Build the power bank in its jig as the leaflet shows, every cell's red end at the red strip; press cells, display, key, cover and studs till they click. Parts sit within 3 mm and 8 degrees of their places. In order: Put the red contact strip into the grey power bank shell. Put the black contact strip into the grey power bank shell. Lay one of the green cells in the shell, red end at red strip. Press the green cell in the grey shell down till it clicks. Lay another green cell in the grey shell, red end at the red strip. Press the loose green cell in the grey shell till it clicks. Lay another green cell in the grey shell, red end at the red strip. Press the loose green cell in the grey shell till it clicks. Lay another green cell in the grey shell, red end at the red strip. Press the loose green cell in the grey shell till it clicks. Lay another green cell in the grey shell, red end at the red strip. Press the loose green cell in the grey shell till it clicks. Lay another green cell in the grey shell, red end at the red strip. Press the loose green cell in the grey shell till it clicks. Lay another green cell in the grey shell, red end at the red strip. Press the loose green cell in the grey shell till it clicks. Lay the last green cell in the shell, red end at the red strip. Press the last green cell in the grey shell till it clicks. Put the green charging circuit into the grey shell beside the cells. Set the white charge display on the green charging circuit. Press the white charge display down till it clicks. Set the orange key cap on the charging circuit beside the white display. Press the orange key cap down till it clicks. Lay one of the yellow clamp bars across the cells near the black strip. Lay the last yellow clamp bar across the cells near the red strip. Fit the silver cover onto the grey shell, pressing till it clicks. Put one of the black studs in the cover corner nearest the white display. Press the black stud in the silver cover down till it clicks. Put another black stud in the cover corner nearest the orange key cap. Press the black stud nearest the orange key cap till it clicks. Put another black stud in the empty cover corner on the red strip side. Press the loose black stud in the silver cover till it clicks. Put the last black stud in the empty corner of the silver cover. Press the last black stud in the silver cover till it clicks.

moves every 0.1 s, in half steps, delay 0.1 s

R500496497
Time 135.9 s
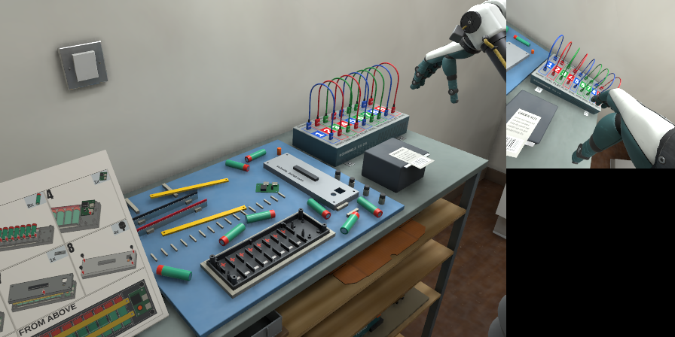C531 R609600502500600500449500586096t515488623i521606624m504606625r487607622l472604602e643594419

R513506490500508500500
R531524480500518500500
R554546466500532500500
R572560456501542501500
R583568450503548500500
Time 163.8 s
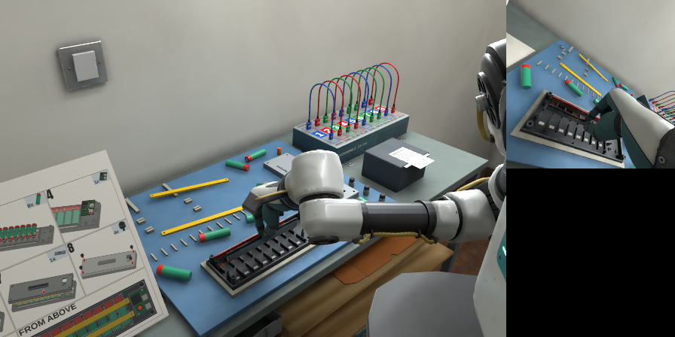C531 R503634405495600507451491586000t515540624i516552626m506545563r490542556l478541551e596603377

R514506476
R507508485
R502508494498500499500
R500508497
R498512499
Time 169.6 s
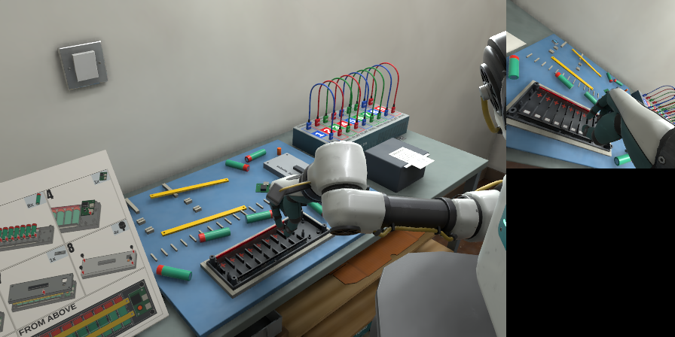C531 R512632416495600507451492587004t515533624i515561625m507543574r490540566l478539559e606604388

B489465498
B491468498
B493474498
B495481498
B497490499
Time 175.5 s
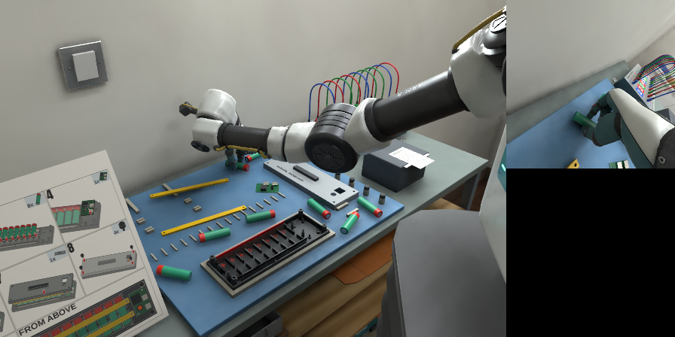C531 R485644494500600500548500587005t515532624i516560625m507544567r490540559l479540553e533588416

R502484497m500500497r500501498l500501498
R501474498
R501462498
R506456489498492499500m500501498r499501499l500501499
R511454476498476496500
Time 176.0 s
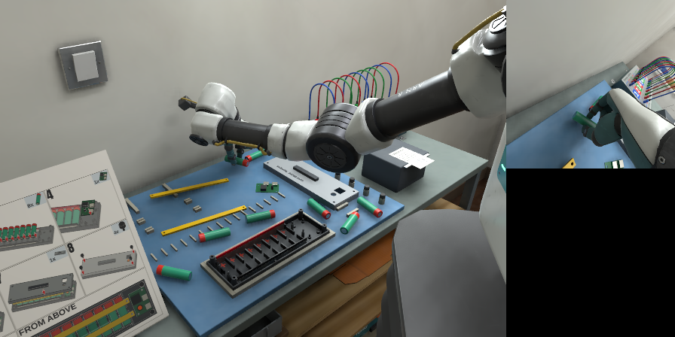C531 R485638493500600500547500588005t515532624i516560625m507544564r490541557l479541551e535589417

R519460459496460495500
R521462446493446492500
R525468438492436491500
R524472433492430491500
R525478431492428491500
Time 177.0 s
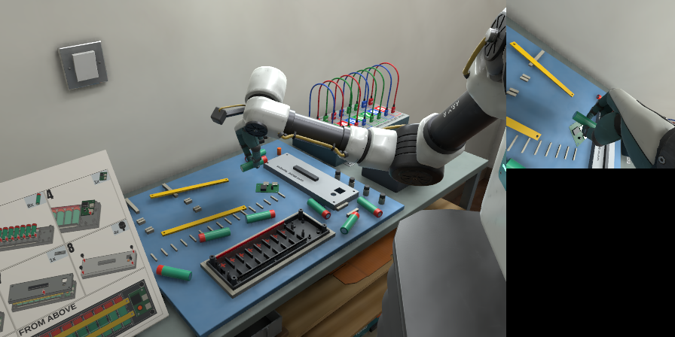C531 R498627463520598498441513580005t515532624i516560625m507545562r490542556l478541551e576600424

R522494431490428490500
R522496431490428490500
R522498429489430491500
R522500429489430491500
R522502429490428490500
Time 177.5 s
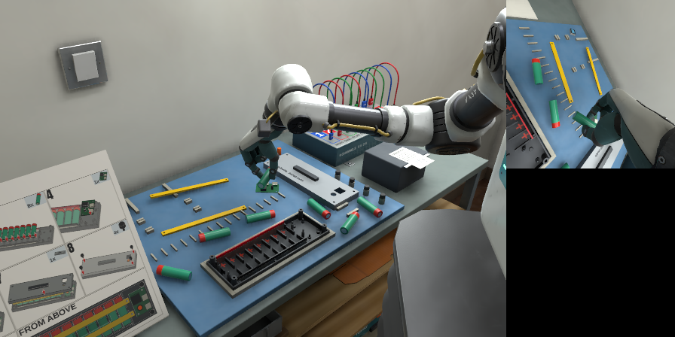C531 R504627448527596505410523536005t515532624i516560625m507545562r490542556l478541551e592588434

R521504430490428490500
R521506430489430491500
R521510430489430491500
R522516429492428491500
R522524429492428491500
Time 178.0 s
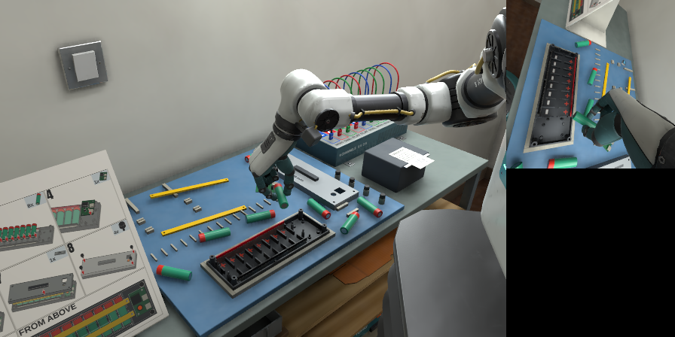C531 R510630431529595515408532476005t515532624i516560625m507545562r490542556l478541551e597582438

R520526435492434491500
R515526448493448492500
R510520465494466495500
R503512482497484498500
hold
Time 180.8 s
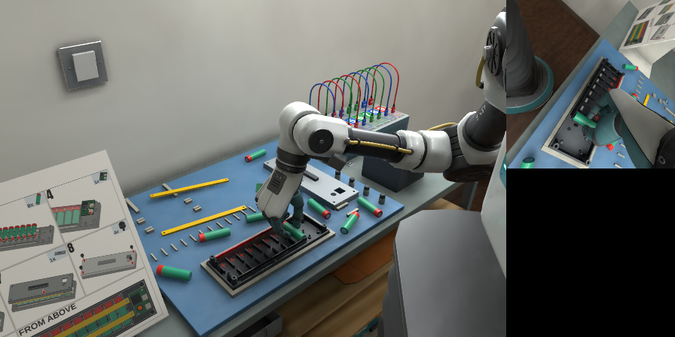C531 R514641420528594521426535443005t515532624i516560625m507545562r490542556l478541551e595599422

Rt500498500i500502500
Rt500497500i500504500
hold
hold
hold
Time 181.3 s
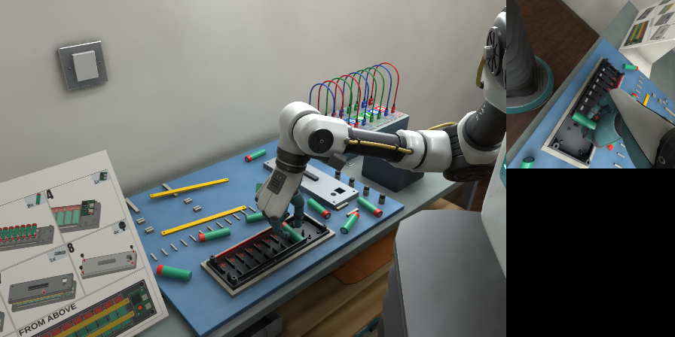C531 R514641420528594521426535443010t515529624i516562625m507545562r490542556l478541551e595599422

Ri499502501
R497492498i499503501
R497478498
R503472502m500499503r500499502l500499501
R512476507m500499504r500499504l500499503
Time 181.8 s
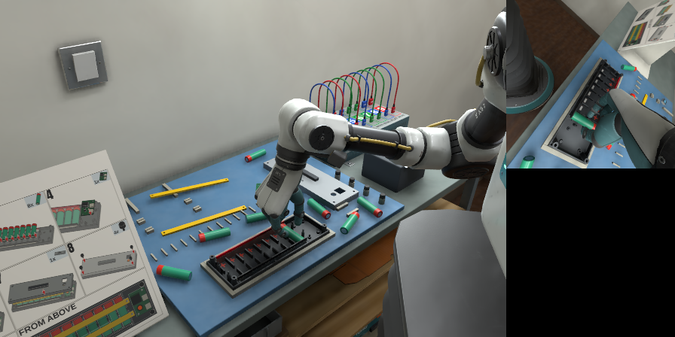C531 R514638421528594521426535443011t515529624i515565626m507545563r490542557l478541551e595596425

R517488511m499499508l501498506
R517496511t500499500r500499506
R512506507m500500503l500500503
R504516501m500500502r500500504l500500503
R500524497m500500502r500500502l500500502
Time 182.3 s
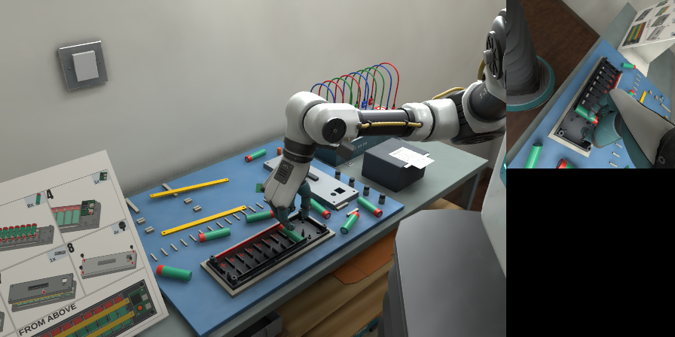C531 R518638423528594521426535443011t515528624i515564625m507543571r490540564l478539558e600587433

R497528498m500500502r500500502
R500528500i499506501m500500502l500500501
Ri499511502m500500502
R506518502i498516504
Ri497520505l501500500
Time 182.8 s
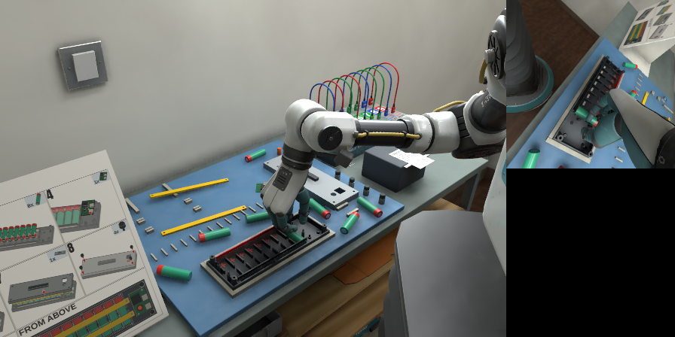C531 R517641422527594520425534442005t515528624i517553621m507543574r490540566l478539559e599591429

Ri497523505
R506512502i497525505
R506494502i496527505
R504474501i496529505
R501466498i496527504
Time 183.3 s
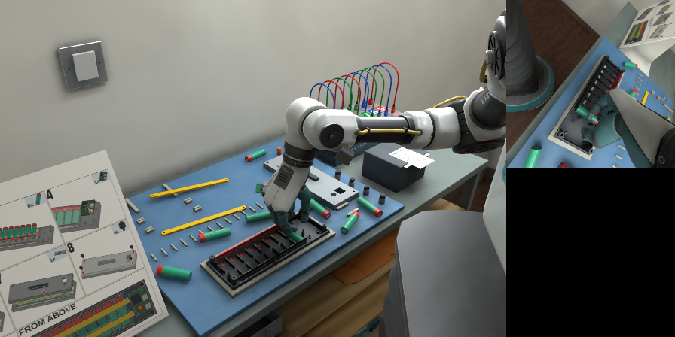C531 R518639423528594521426535443011t515528624i515564625m507543574r490540566l479539559e600587433

R494466495500498500500t500498500i497524502
R481472495499486504500i500504500
R466474494499470512500i502487499
R450476497497454518500i502484499
R441482498496442522500i501489499
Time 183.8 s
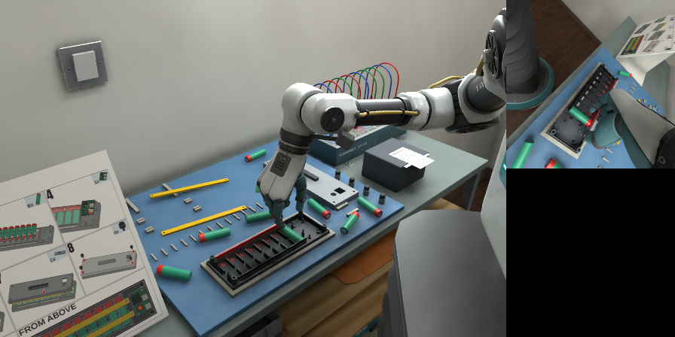C531 R512632423518596523435529430017t515526624i515573626m507543574r490540566l479539559e596584436

R434486497493436525500
R433492499496436525500i500497499
R433494499496436525500
R433498499496436525500i500499500
R433500499495434526500
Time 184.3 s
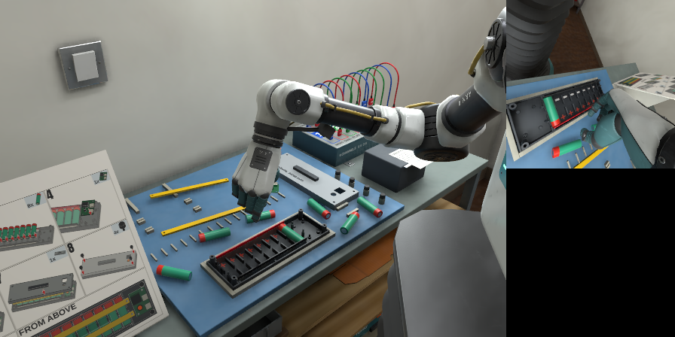C531 R495631423485597520477516404015t515526624i515568625m507543574r490540566l479539559e581595429

R432504500495434526500
R433508502496434525500
R436512501496438525500
R448514503497448520500
R463514502499464514500
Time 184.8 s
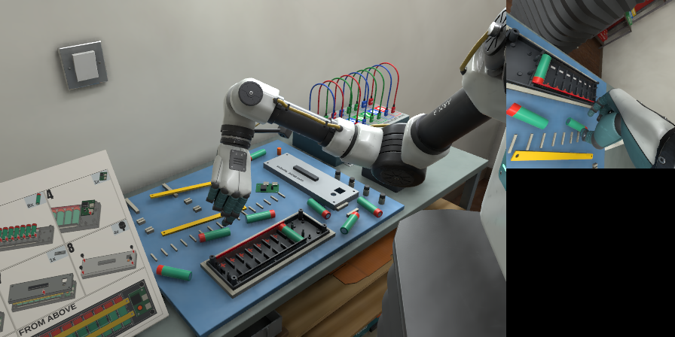C531 R478633423460592500526511404015t515526624i515568626m507543574r490540566l479539559e561600420

R481508498500480507500
R494502498
hold
hold
hold
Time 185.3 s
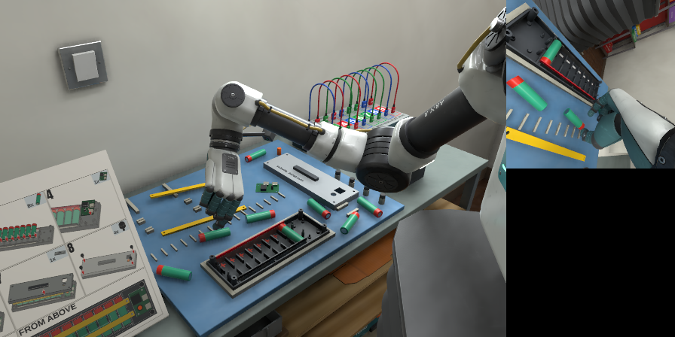C531 R475635423457590496534512407015t515526624i515568626m507543574r490540566l479539559e556600418

hold
hold
R502496497
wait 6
R504520498502498501500
R504540498
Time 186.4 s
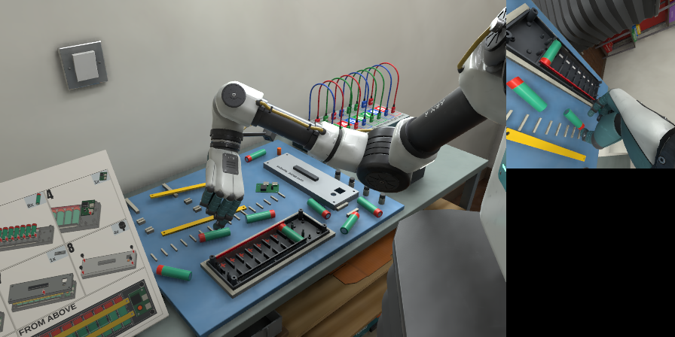C531 R476635423457590496534512407015t515526624i515568626m507543574r490540566l479539559e557601418

R504544498
R500532500
R500520497
R500512497t500504500i500494500
hold
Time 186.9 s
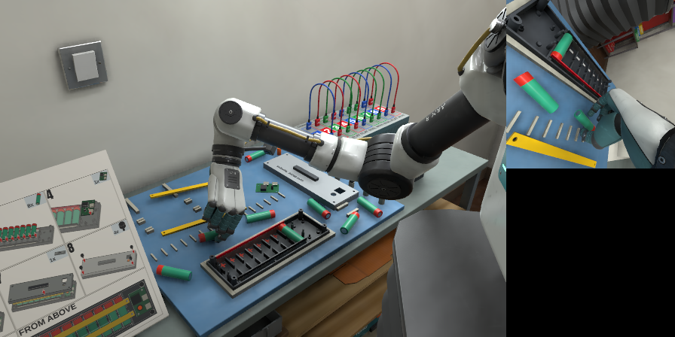C531 R476644423457590496534512407015t515526624i515568626m507543574r490540566l479539559e557603415

Rt500504500i501494500
Rt500504500i501493500
Rt500504500i501494500
Rt500502500i500497499
Rt500504499i501494498r500500499
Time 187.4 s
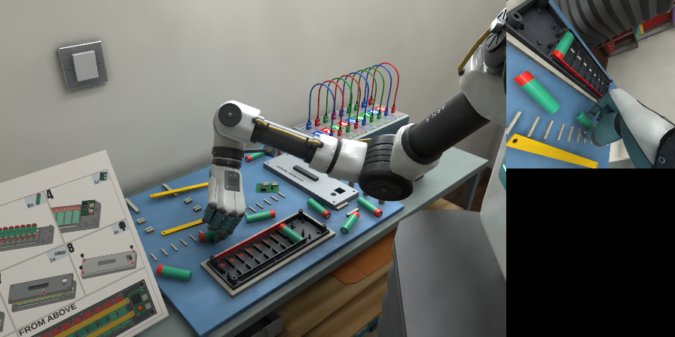C531 R476644423457590496534512407006t515531625i516560627m507543574r490540566l479539559e557603415

Rt500508497i501490496m500500497r500500497l500500498
Rt501505498i501493498
Rt501504499i501495499m500500497r500500497l500500497
Ri501496499m500500497r500500497
Rm500500497r500501498l500501498
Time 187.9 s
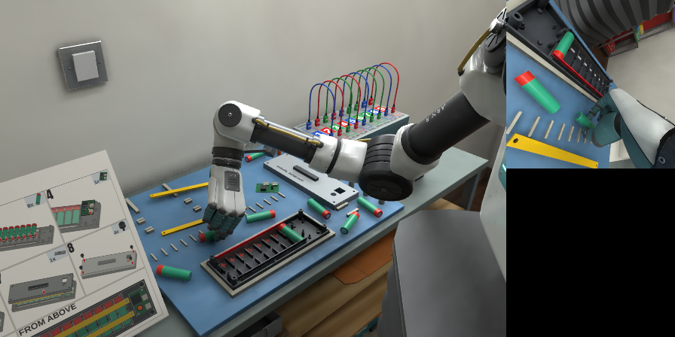C531 R476644423457590496534512407006t515530624i516559626m507543571r490540563l479539557e557603415

Rt501505499r500501498
hold
R501494498
R501486498
R501474498
R501464498
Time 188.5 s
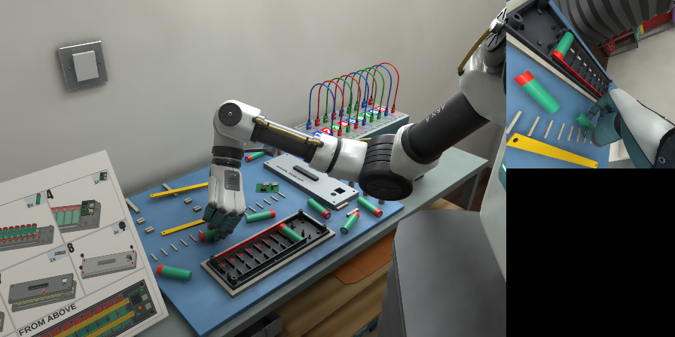C531 R476643423457590496534513407006t515530624i516559626m507543568r490541560l478540555e557602416

R509456494500508500500
R524454491503524500500
R545458487508544499500
R559464482512560497500
R567472478512568497500
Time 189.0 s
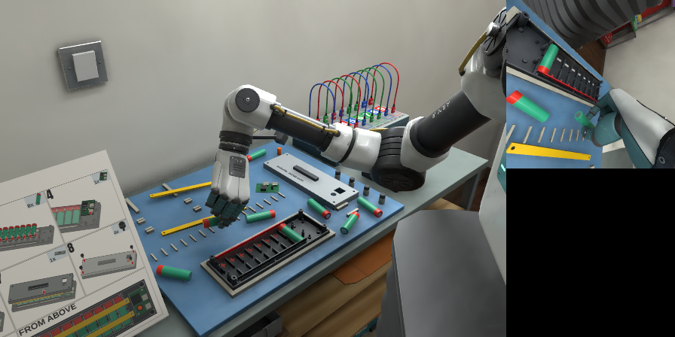C531 R482634422458590508515516402006t515530624i516559626m507543568r490541560l478540555e573600423

R568480477512572497500t501507498i500494498m500501499r500501499l500500499
R565488477512572497500t501508498i500493498m500501498r500501498
R563494477512572497500i501492498m500500497l500501498
R561502479512572497500t501509497i501491497m500500497r500501498
R561512479512574497500t501510497m500500497r500501498l500501498
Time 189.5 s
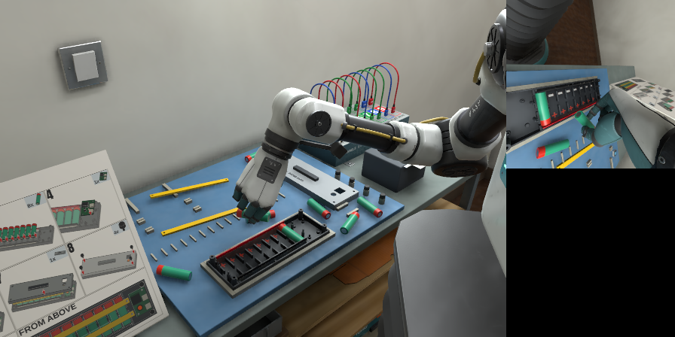C531 R499631419475588539458527413006t515531624i516559626m507544566r490542559l478541553e596601420

R556520483511566496500m500501498
R544526488510552497500r499501498
R526524492508532496500i502491497m500500499l500500499
R511514496
R501504498501504498500t501508498i501492498
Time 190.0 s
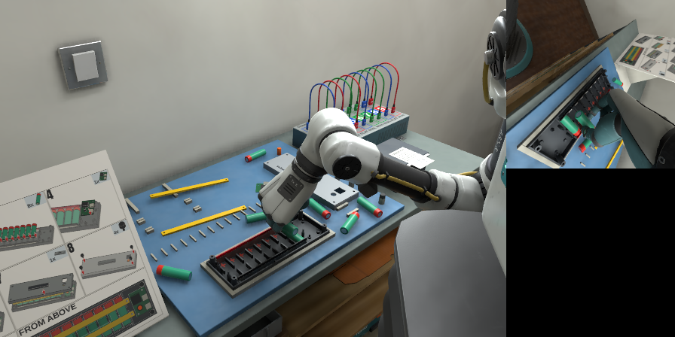C531 R511636416497585552426534442006t516531624i516559626m507545563r489543556l478542551e600613395

Rt500505499i500495499m500500501r500500501l501500500
Rt500504499i500496499m500500502r500499502l501499502
Rm500499503r500499503
Rm500499503l501499502
R495496496r500499502
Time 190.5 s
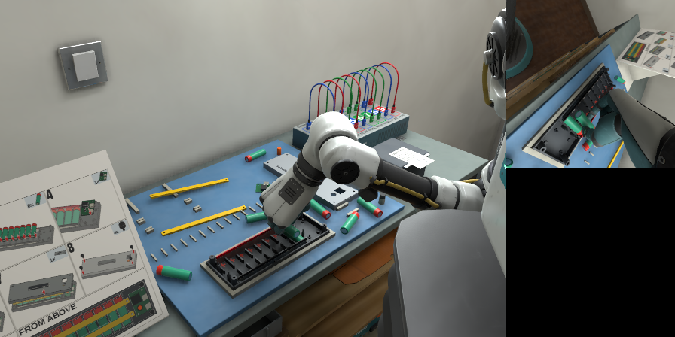C531 R511636417498585552426534442006t516531624i516560626m507544565r490542558l478541553e600613395

R495498496
hold
hold
hold
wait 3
R496508495501500498500
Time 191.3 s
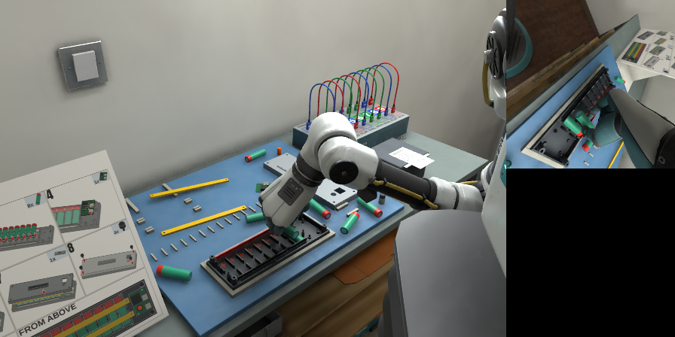C531 R511636416498585552426534442006t516531624i516560626m507544567r490541560l479540554e599613394

R498518493
R498522493
R498520496
R497516498
R498510499
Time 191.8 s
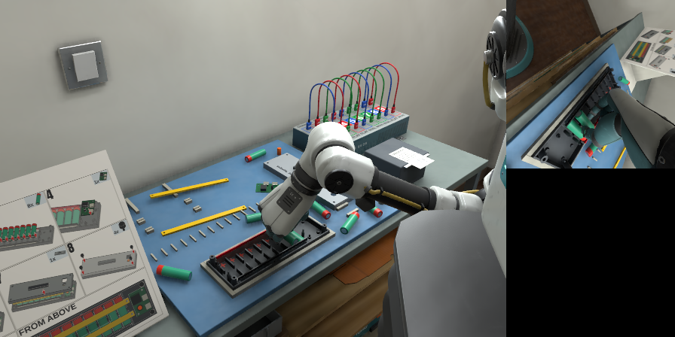C531 R510641416498585553426535442006t516531624i516560626m507544567r490541560l479540554e599614389

R498504499
hold
hold
Rt500502499i500498499
Rt500501500i500501500
Rt500498500i500502500
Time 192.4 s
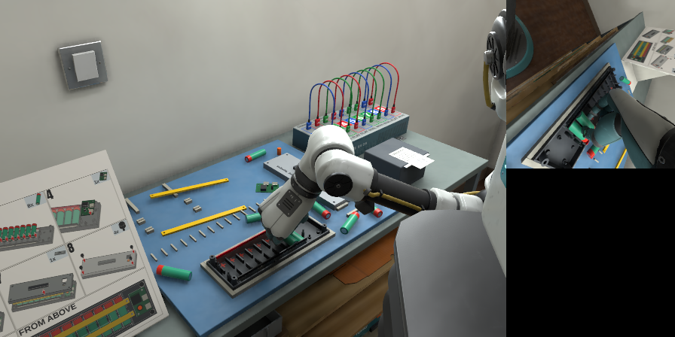C531 R510642416498585553426534442006t515530624i516560626m507544567r490541560l479540554e599614389

Rt500496500i499505500
hold
Rt500499500
Rt500502500
Rt500502500i500501500
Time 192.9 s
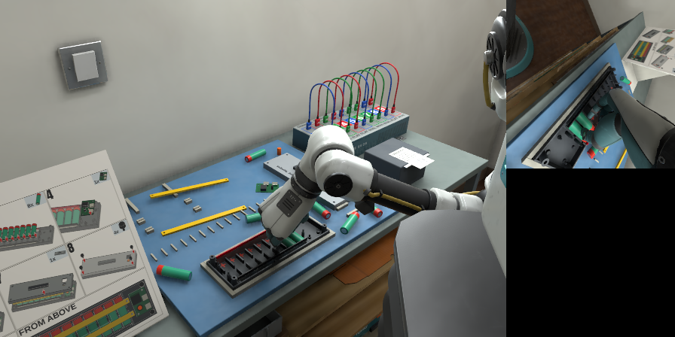C531 R510642416498585553426534442011t515528624i515564626m507544567r490541560l479540554e599614389

R498490499
R498476499
R502470501i500502500m500500501r500500501l500500501
R510474507m500500502r500499503l500500502
R517486513t500499500i500501500r500498503
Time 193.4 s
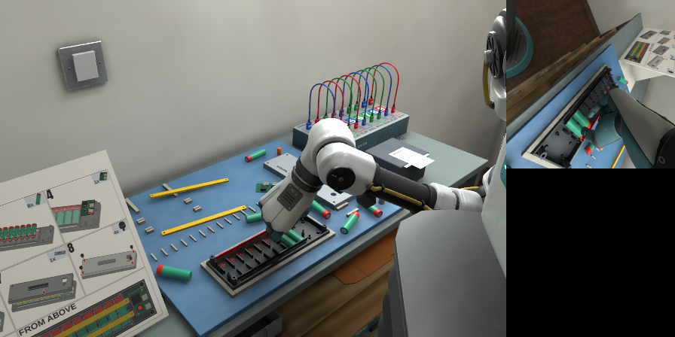C531 R511638417498585553426535442011t515529624i515566626m507544568r490541561l478540555e600613394

R517496513m499500502r500499503l500500502
R512506507m499500502
R504516501m500500502r500500502l500500502
R500524497i500499500m500500502r500500502
R500530497m500500502
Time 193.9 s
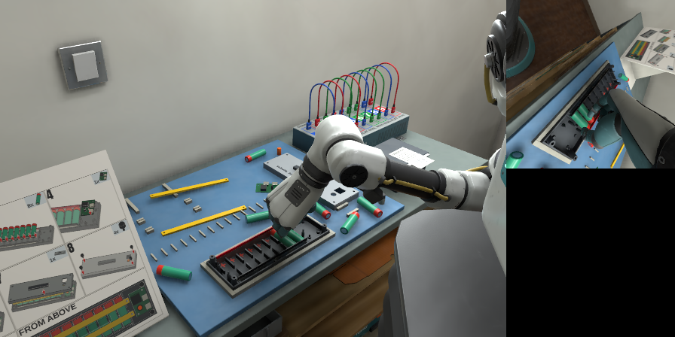C531 R514639419497585553426534442010t515528624i515562624m506543571r490540565l478540558e606609399

R500530500500500497500i500505501m500500502l501500501
R503528500i499509502m500500502
Ri498513503m500500502
Ri498516504l500499501
Ri498518505
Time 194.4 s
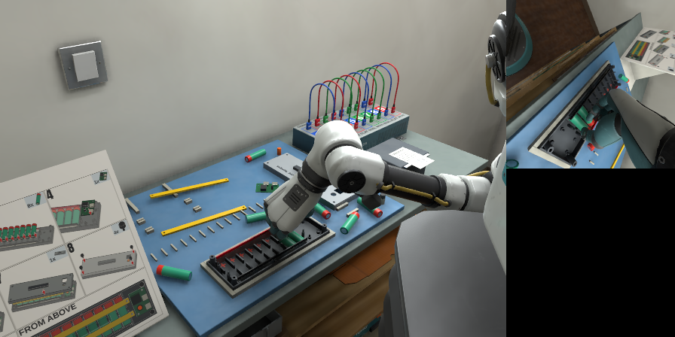C531 R513640418496585553426533442007t515528624i517555622m506543574r490540566l479540559e605610398

R509520502i497520505
R509500502i497522505
R506482502i497524505
R503474500i498523503
R492468494498498499500t500498500i498521501
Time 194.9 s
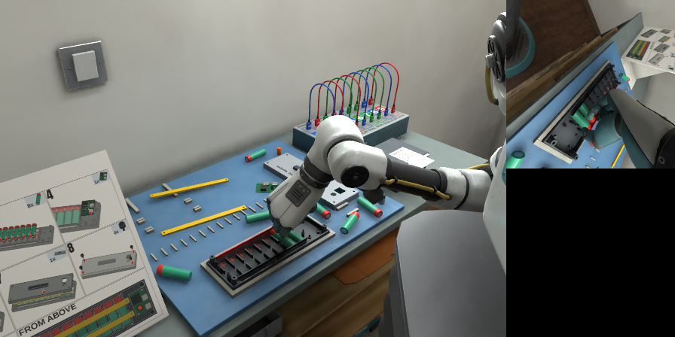C531 R515637419498585552426534442016t515528624i514574627m506543574r490540566l478539559e606608402

R471470485492494497500i500506500
R446470479484486498500i501490499
R418478469474478495500i501486499
R397482464466472494500
R384486457462470494500i500495499
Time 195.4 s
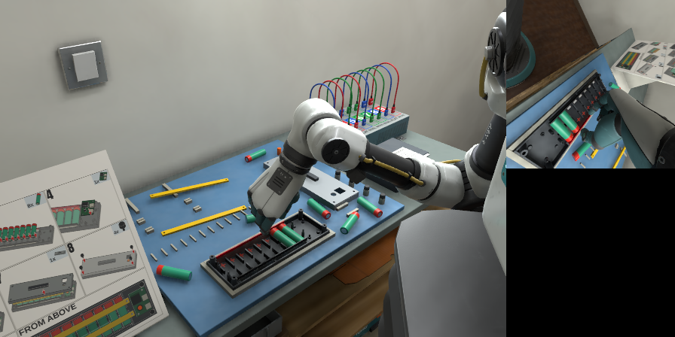C531 R500632413495592538436526427016t515526624i515570626m506543574r490540566l478539559e587611405

R384490457462470494500
R386494455464468495500
R384498457462468496500
R386502458462470496500
R392508460464472495500
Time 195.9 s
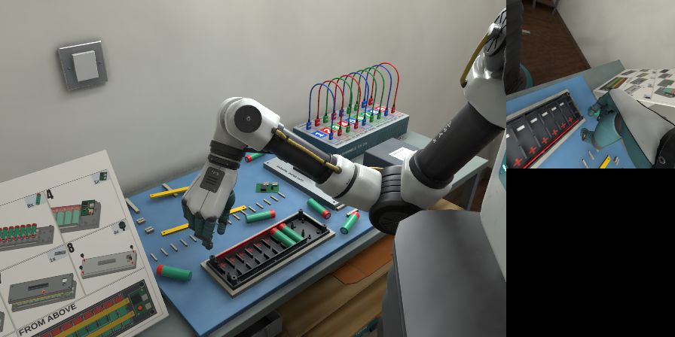C531 R472632402494600505459502409015t515526624i515568625m506543574r490540566l478539559e552609400

R413512466470476497500
R438514475478484499500
R470510487490492500500
R490504493
hold
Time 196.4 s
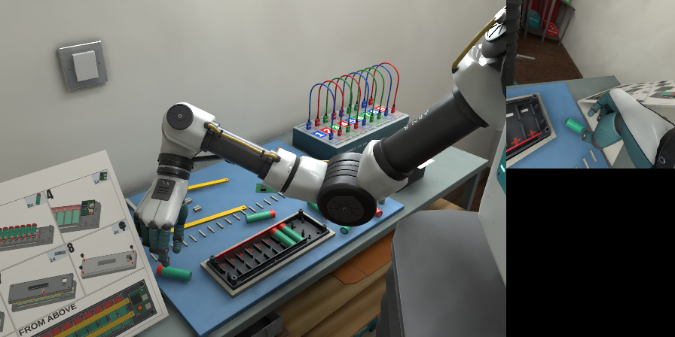C531 R458635396497599488471488405015t515526624i515568625m506543574r490540566l478539559e535602397

hold
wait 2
R504498498
hold
R506496499
R503496500
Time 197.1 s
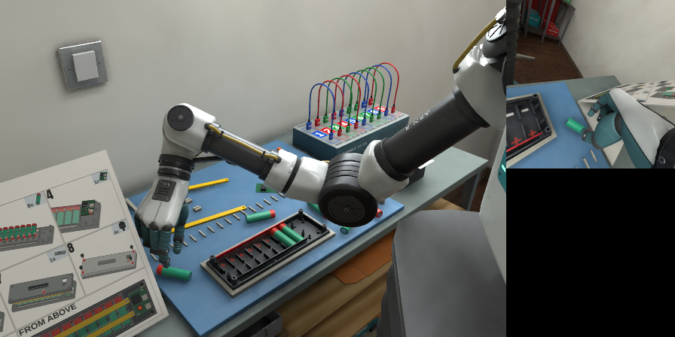C531 R458635396497599489471488405015t515526624i515568625m506543574r490540566l478539559e536602397

hold
hold
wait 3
R501516498
R501536498
R501542498499498502500
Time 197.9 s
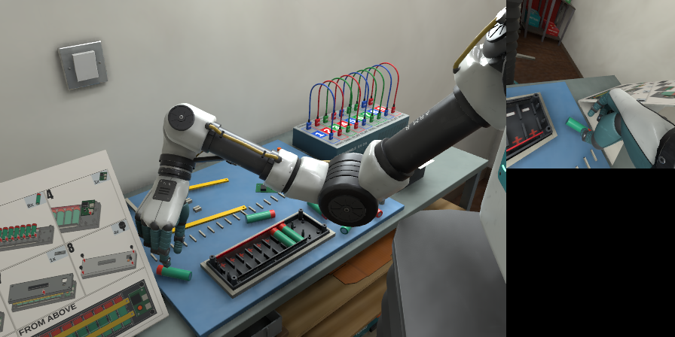C531 R458637396497599489471488405015t515526624i515568625m506543574r490540566l478539559e536602396

R501532498
R501520498
R502512497t500503500i500495500
hold
R502500497t500503500i501495500
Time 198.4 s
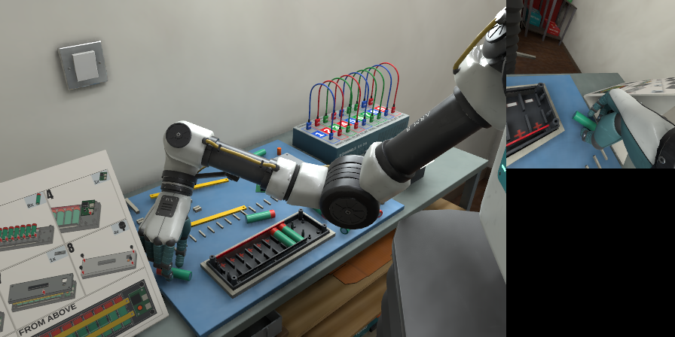C531 R458644396496599488472487405011t515528624i515564625m506543574r490540566l478539559e536603396

Rt500503500i501495500
Rt500503500i501495500
Rt500503500i500495500
R501496498t499500500i500498499
Rt500504499i501494498m500500499r500501499l501500499
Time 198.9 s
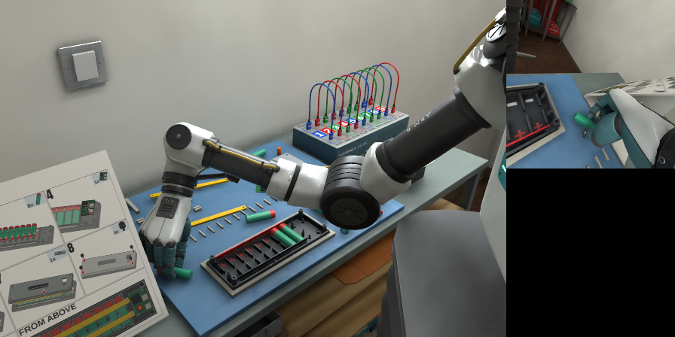C531 R458644396496599488472487405007t515530624i516560626m506543574r490540566l478539559e536603396

Rt501509498i502490497m500500497r500500497l501500497
Rt501510497i501491497
Rt501511497i501491497m500500497r500500497l501500497
Rm500500497r500500497
Rm500500497l501501498
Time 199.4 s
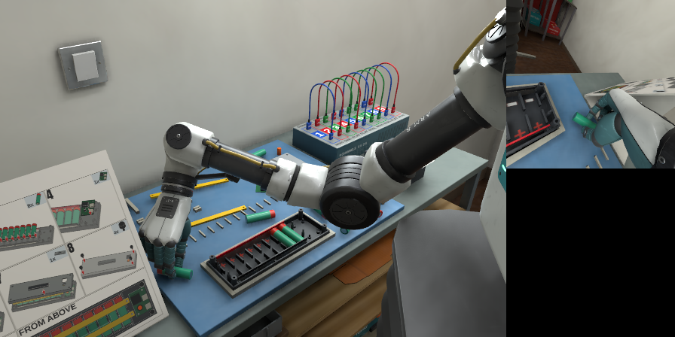C531 R458644396496599488472487405005t515531624i516559625m507544570r490540562l479539555e536603396

Rm500500497r500500497l500500498
hold
Rm500500497r500501497l500500498
R501492498
R501486498m500500497l500501498
R501474498
